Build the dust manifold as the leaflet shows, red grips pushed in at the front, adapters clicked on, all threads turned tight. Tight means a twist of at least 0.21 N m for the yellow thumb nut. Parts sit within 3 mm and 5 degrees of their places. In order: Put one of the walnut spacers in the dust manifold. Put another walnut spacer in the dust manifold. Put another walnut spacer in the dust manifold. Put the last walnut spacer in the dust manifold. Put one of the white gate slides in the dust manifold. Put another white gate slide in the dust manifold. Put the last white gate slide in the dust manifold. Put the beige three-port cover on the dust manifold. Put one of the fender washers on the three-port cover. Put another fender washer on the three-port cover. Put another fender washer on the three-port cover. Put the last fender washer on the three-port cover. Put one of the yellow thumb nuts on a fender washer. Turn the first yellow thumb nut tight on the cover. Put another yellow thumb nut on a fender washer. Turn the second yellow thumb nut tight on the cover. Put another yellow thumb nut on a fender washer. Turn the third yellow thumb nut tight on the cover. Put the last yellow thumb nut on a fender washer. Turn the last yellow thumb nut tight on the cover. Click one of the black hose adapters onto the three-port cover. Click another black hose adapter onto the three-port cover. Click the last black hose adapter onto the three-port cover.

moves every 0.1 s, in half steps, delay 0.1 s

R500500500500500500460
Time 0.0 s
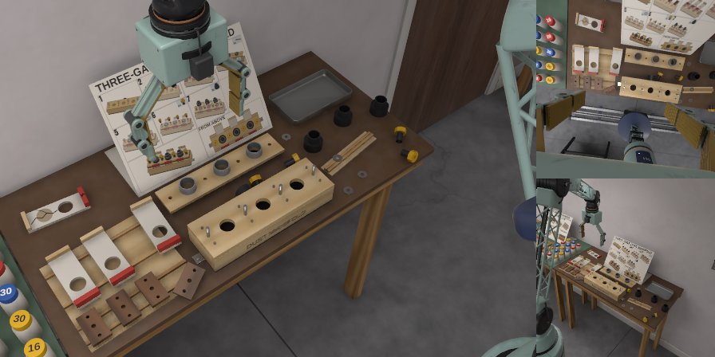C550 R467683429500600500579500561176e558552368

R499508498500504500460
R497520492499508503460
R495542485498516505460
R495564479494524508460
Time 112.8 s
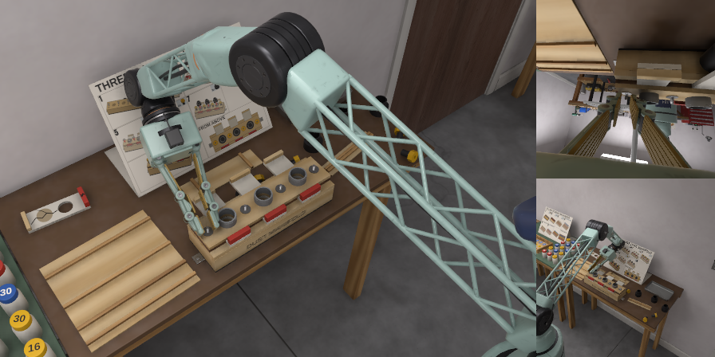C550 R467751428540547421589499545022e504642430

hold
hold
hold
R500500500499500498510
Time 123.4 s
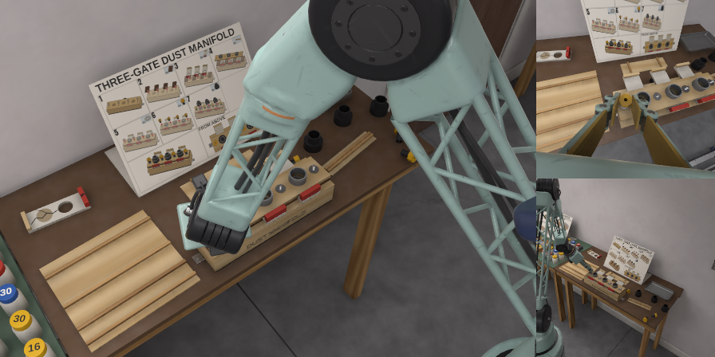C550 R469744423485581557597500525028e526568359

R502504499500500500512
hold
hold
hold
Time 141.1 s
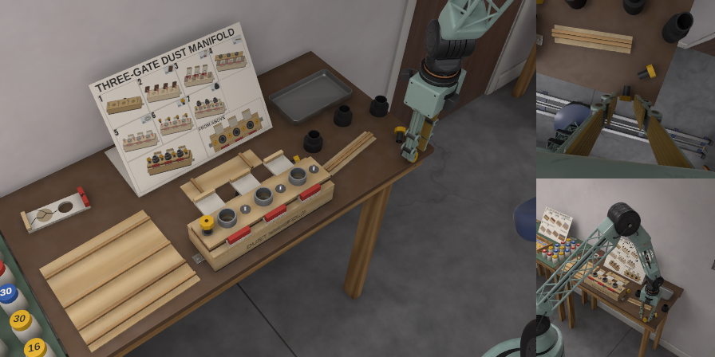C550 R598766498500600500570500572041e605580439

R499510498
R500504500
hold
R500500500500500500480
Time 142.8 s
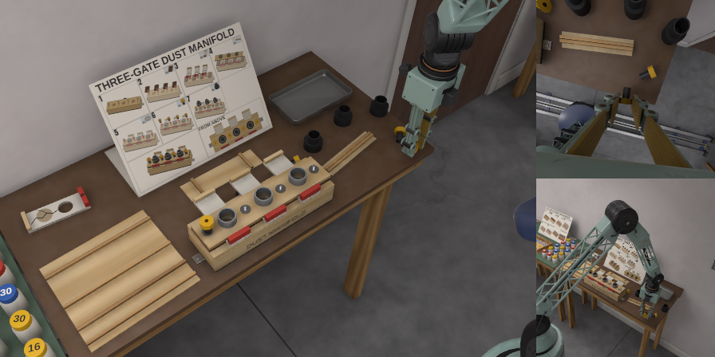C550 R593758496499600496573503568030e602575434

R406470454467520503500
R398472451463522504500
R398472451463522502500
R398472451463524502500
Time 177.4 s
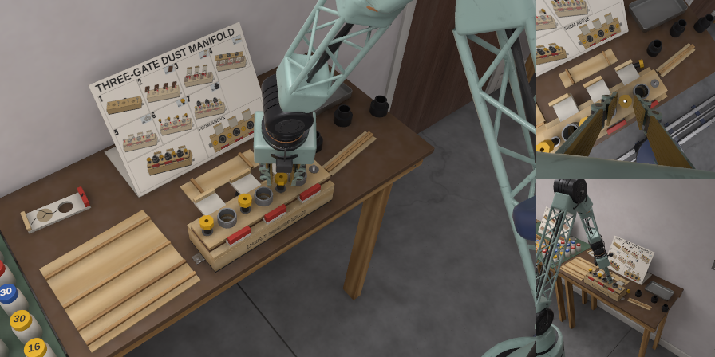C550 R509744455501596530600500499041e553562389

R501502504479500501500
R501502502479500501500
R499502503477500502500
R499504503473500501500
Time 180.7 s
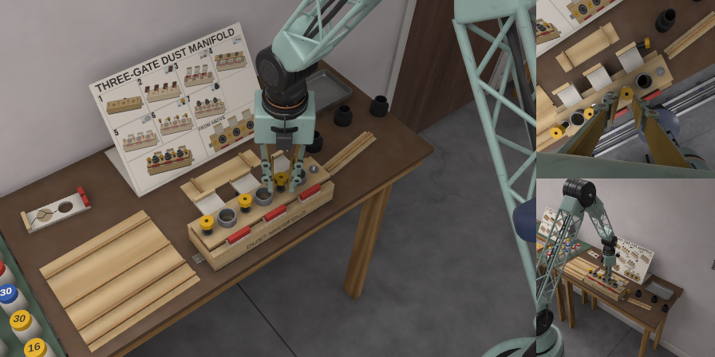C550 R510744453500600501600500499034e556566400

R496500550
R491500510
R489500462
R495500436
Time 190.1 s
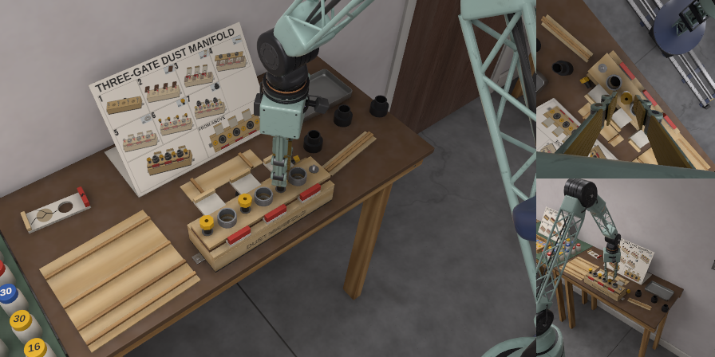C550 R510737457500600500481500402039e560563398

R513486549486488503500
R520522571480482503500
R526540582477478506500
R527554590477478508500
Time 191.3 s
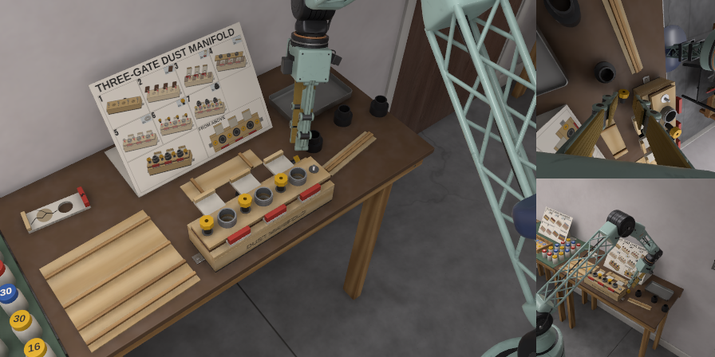C550 R523759499494591460521462410037e564605450

R501508502503500501500
hold
hold
R501510496502500499500
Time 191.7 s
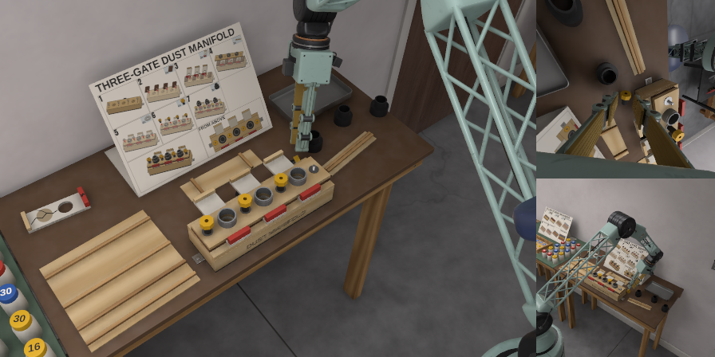C550 R523760499493592461521463410037e564605450

R499522490
R499538484
R498546482
R499538484502502499500
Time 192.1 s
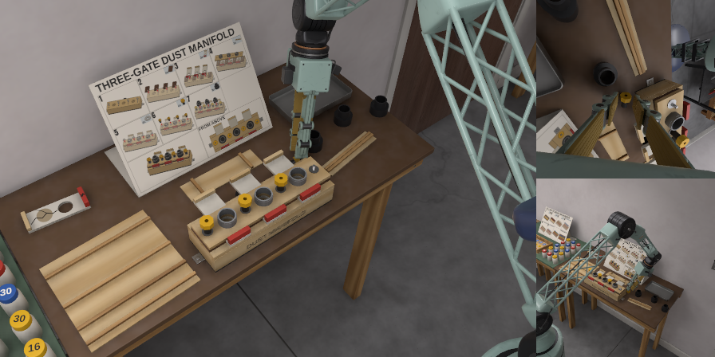C550 R522767496493592461521463410037e563608451

R497522491
R499508496
hold
hold
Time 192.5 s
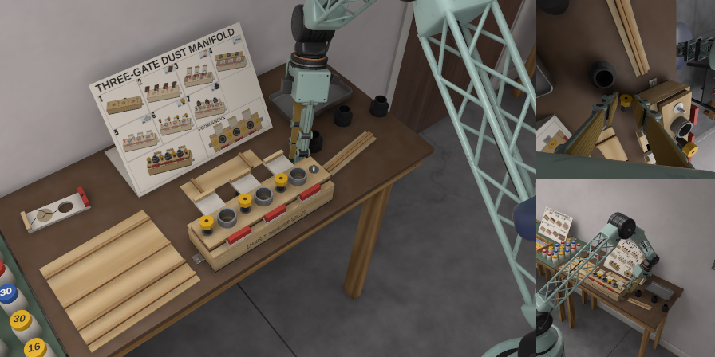C550 R522770495493592462520464409037e562608451

R500500500500500500484
hold
hold
hold
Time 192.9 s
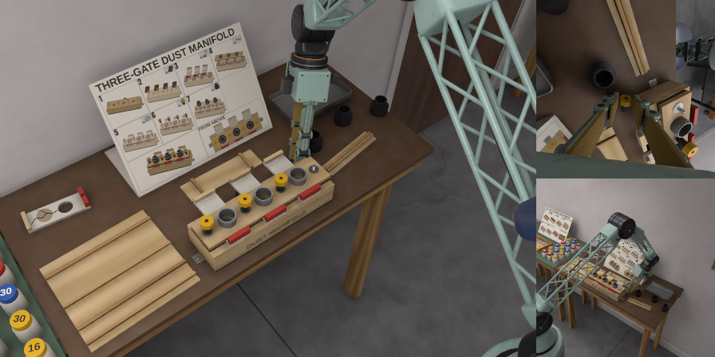C550 R522770495493592462520464409031e562608451

hold
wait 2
R501492504
R501480508
R503462514
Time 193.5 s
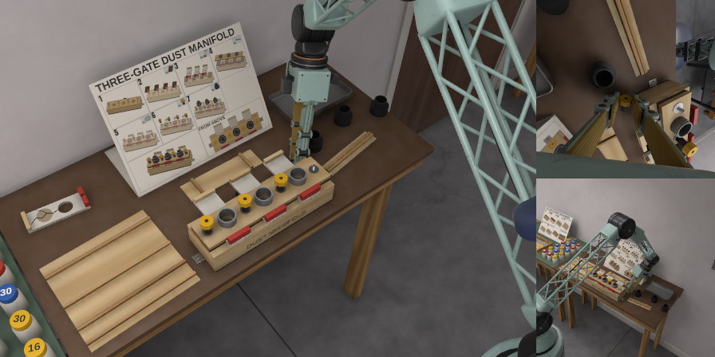C550 R522769496493592462520464409031e562607451

R502448518501498496500
R503440516504498488500
R503442509507498478500
R501446497511496471500
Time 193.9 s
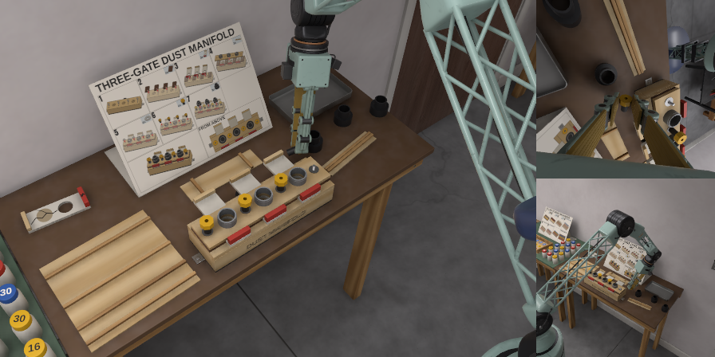C550 R523758499498593464519465408031e562602446

R500454487515494463500
R502468476516494461500
R502476470515494459500
R503482465515494459500
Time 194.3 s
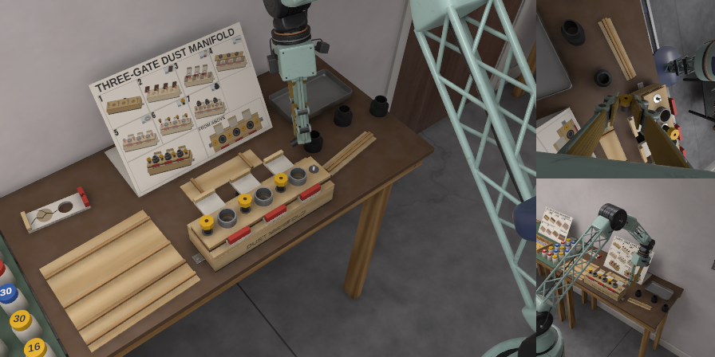C550 R524749496521594474514471405031e552596436

R500484464515494459500
R502482463516494461500
R502482463516494461500
R502482463515494459500
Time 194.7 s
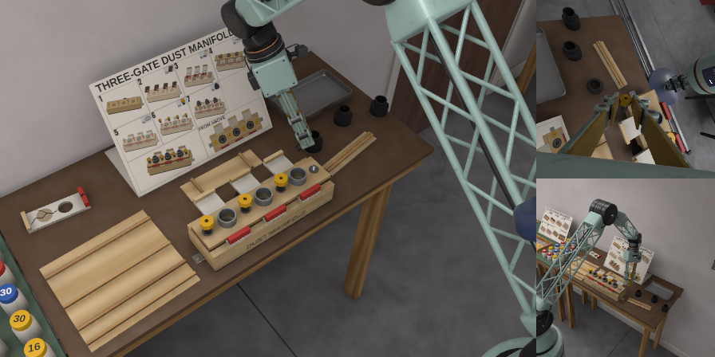C550 R524745488546588486510479403031e539596427

R502482463515494459500
R502482463515494459500
R502482463515496459500
R500484464513496459500
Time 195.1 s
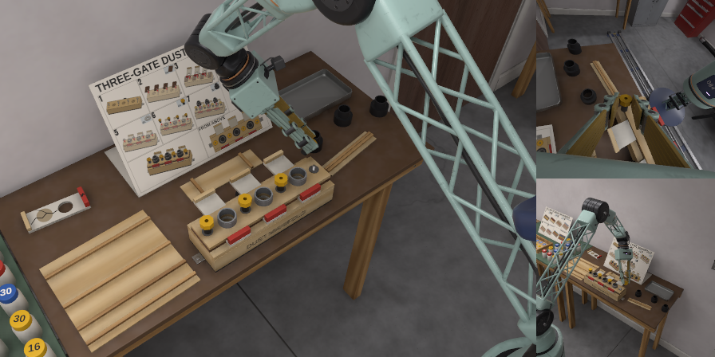C550 R525741480567574497509488401031e527599420

R500484464513496459500
R503488465515494459500
R502496470516494461500
R501512478513496466500
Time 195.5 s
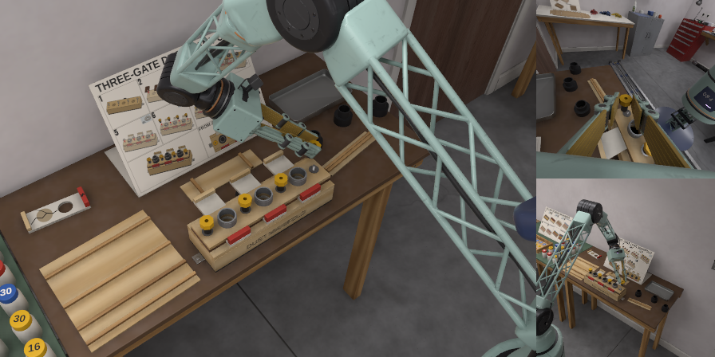C550 R525738473584553507511496401031e514608415

R500524487510498473500
R500526494504500482500
R501520497
R502512499
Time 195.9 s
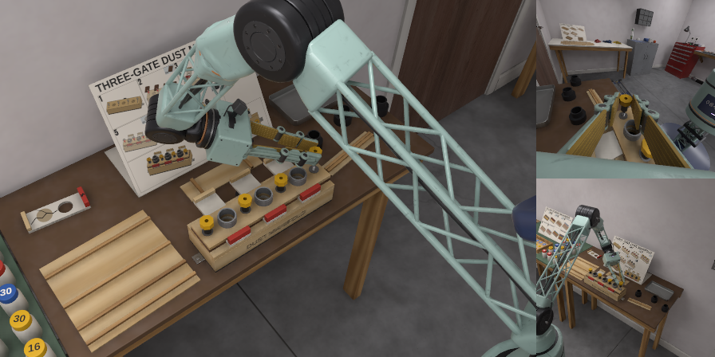C550 R525742471592538511511500401031e506619416

R502504499501498502500
hold
hold
R500502500
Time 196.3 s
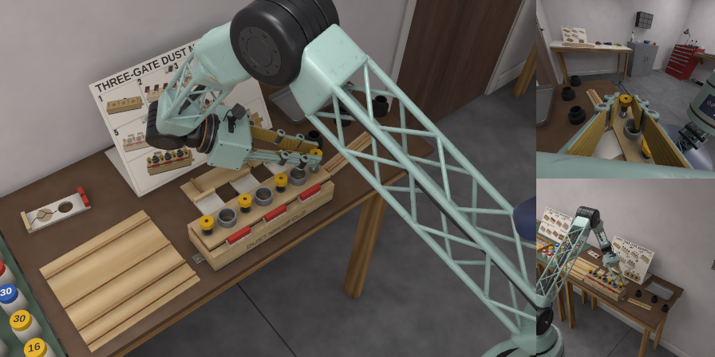C550 R525742471592538512512501401031e506618415

R500504500
R500506500499500503500
R500508500
R500508500499500503500
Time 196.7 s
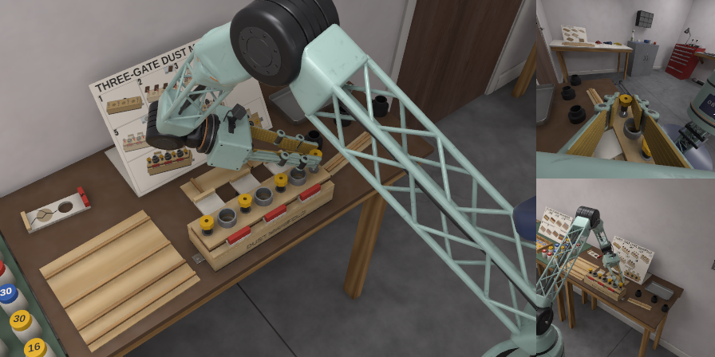C550 R525743471591539511512500401031e506618416

R500506500
hold
hold
R500500500
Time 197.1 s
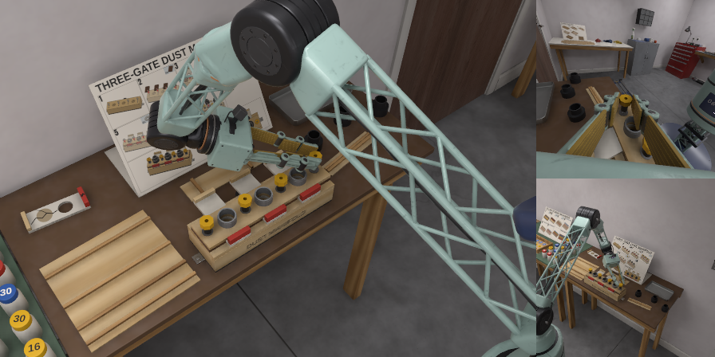C550 R525744471591540511512500401031e506618416

hold
hold
R500504500
R500508500
R500508500
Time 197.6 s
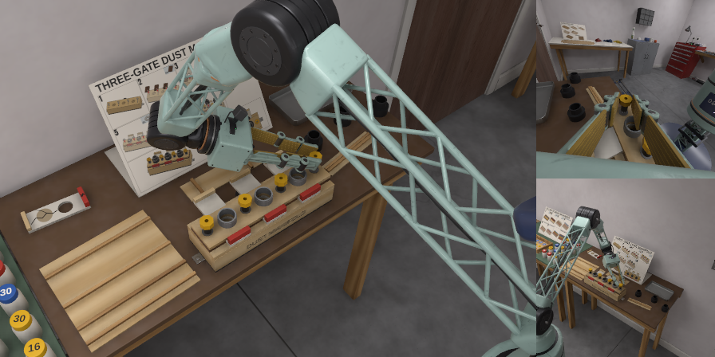C550 R525745471591540511512500401031e506619416

R500508500
hold
hold
R500504500500500500510
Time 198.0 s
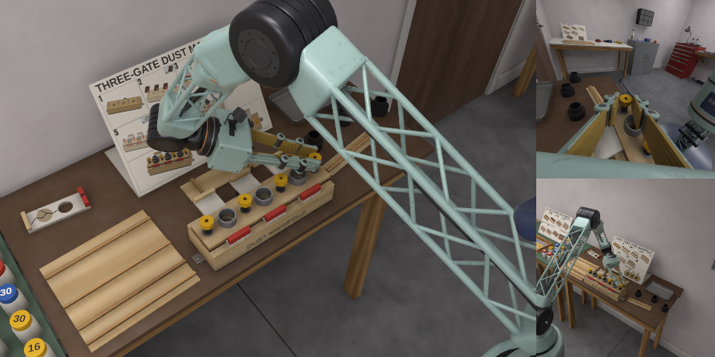C550 R525746471591539511512500401031e506620416

hold
hold
hold
R500498500497500503500
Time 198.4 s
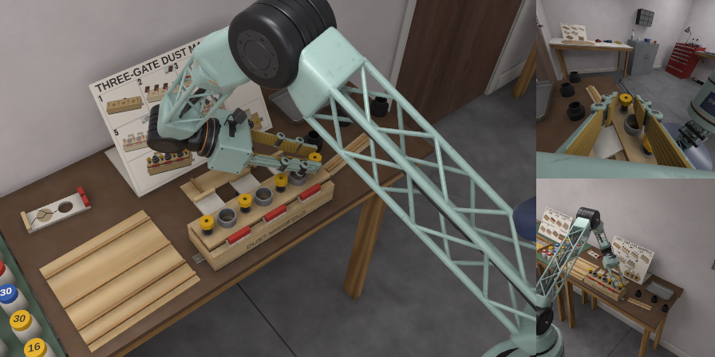C550 R525746471591539511512500401041e505620416

R500500500494498506500
R502498499489494510500
R502498499482492515500
R504498501475490519500
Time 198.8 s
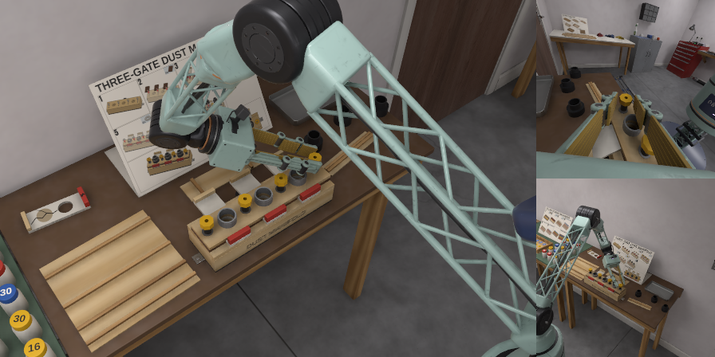C550 R526746471588546511516492402041e508615415

R504496501474488524500
R504496501474486524500
R503496501474484524500
R503498501475482526500
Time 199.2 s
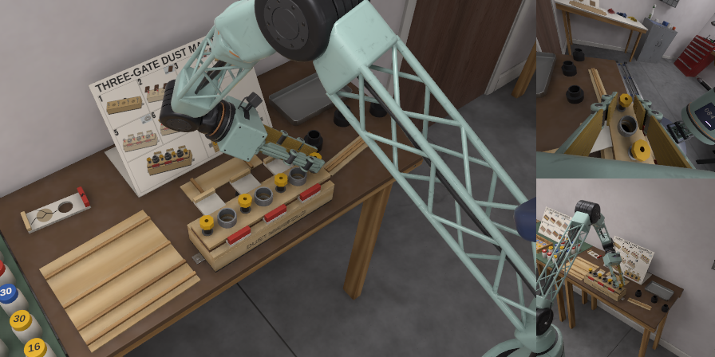C550 R526746471579561510529477407041e517603414

R504496501475482526500
R504496501475482526500
R503498501477482525500
R502496499479480526500
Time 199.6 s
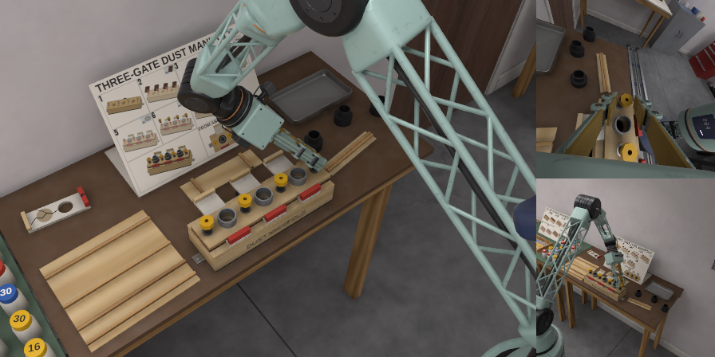C550 R527745471566574508546468417041e527592412

R504496501479478526500
R504496501479478526500
R503498501481478526500
R503498501483478525500
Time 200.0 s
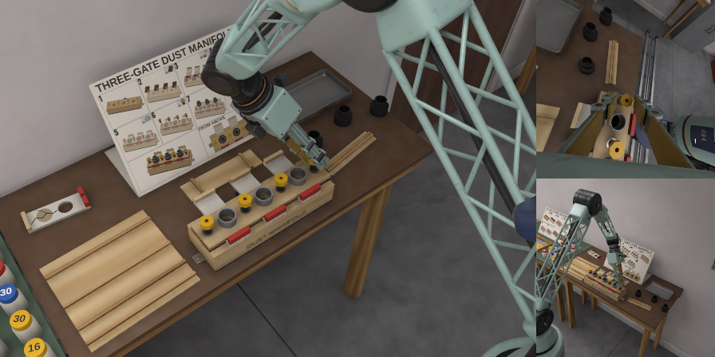C550 R528745471551586507565467432041e538583410

R503498501483476525500
R504500501484476527500
R504500501486474526500
R504498501488474525500
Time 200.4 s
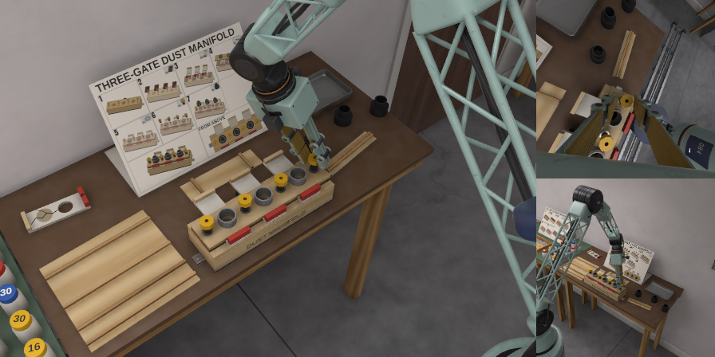C550 R529745471534594505582473450041e549575409

R502498499488474525500
R503498501490474527500
R504500501490474527500
R504500501492474526500
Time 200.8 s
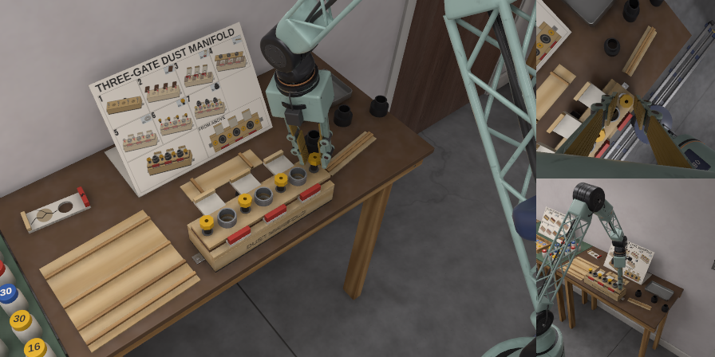C550 R529744471517599503594485469041e559570409

R504500501492474526500
R502498499495480521492
R503498501497486516500
R500500500499492509500
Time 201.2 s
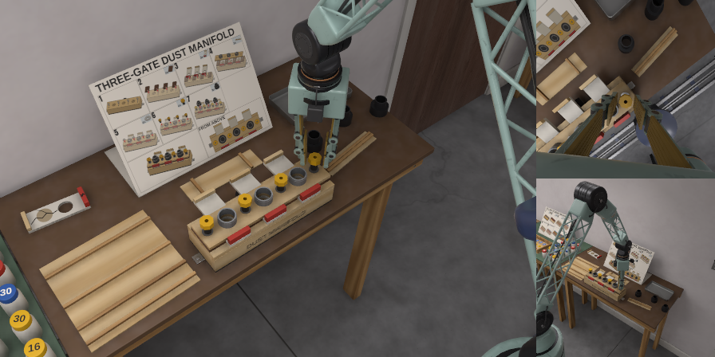C550 R530744471502600501599498485037e567567409

hold
hold
R500500500
hold
hold
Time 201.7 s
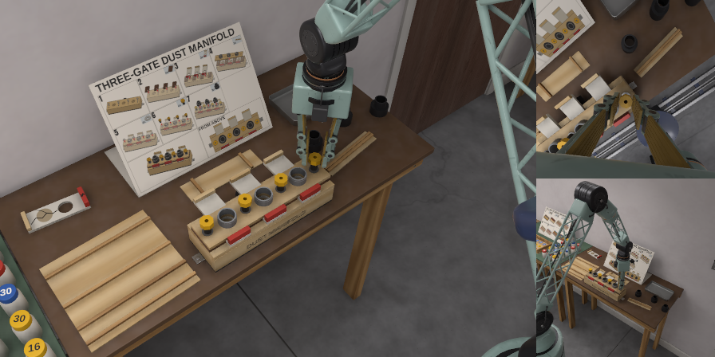C550 R530744471500600501599500486033e568566409

hold
R502500482
R506500475
R508500510
R511500549
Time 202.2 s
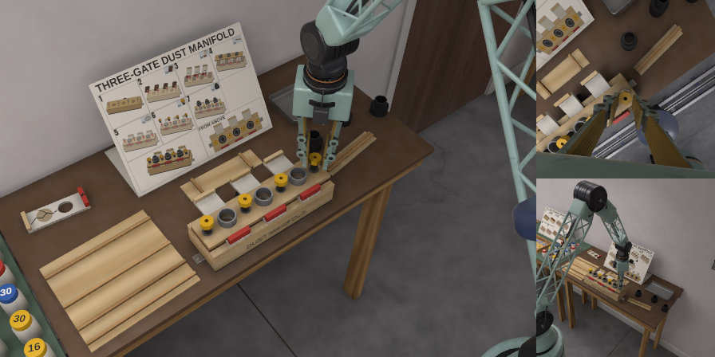C550 R530744469500600502599500486034e568566408

R504500547
R491500511497500499500
R486500465
R487502439
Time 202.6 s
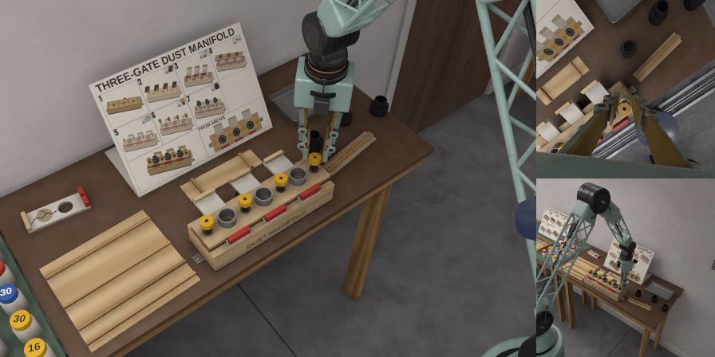C550 R530744475500600499599500486033e568568412

R497500450
R511500488
R517500536
R514500565
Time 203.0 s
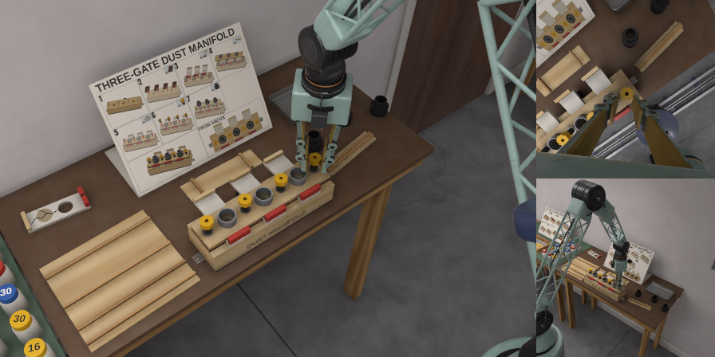C550 R530744468500600501599500486034e568566408

R503500552
R492500513
R486500465
R488500436
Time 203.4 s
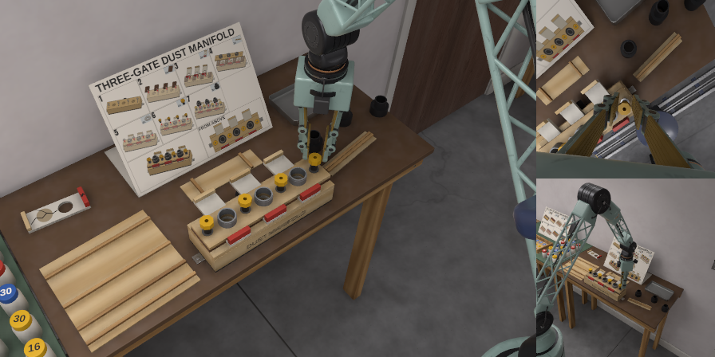C550 R530744475500600499599500486034e568567411

R497500450
R509500489
R518502538
R513500563
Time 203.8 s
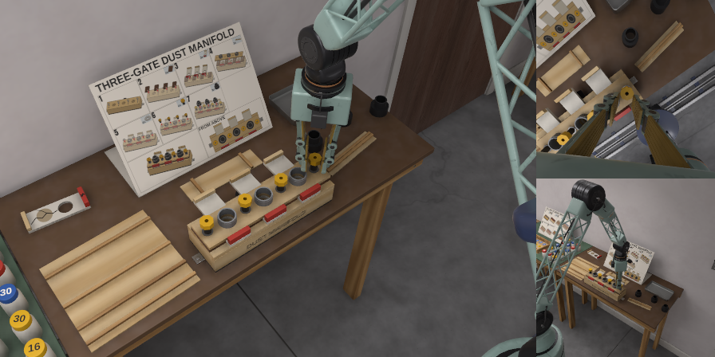C550 R529744467500600501599500486033e567565407

R503500550
R492500513
R486500465
R488500436
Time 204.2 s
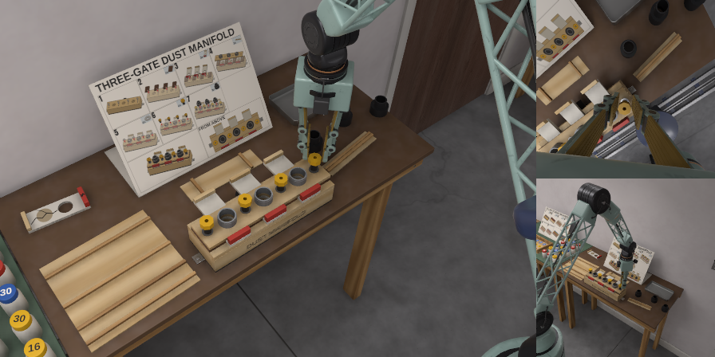C550 R530744475500600499599500486034e567567411

R497498450
R509498490
R515500537
R513502563
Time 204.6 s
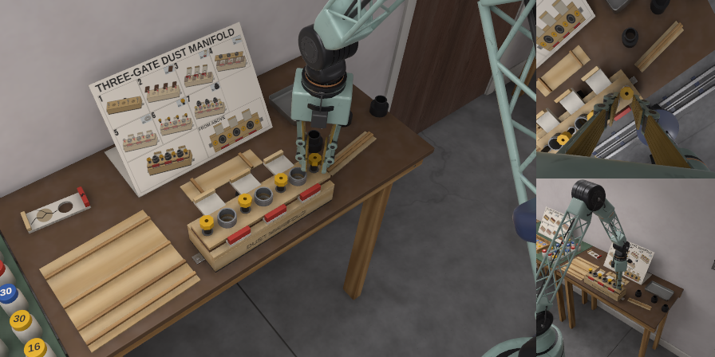C550 R530744468500600501599500486034e568566408

R504502549
R492500513
R486500465
R487500437
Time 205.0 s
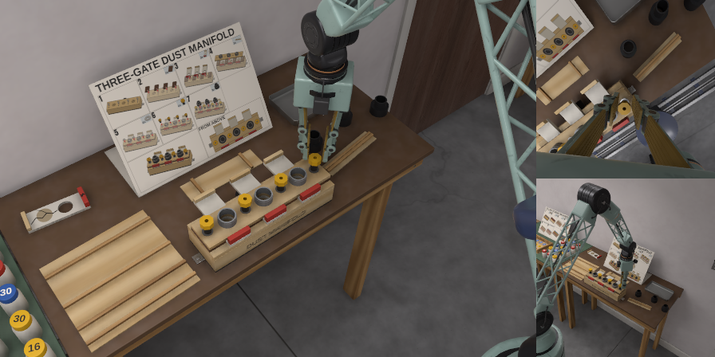C550 R530744475500600499599500486034e567567411

R497500450
R510498486
R517498536
R513500563
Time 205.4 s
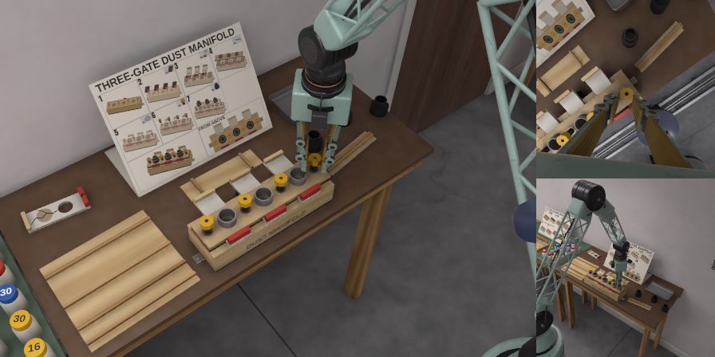C550 R530744468500600501599500486034e568566408

R503502552
R491500511
R486500465
R488500436
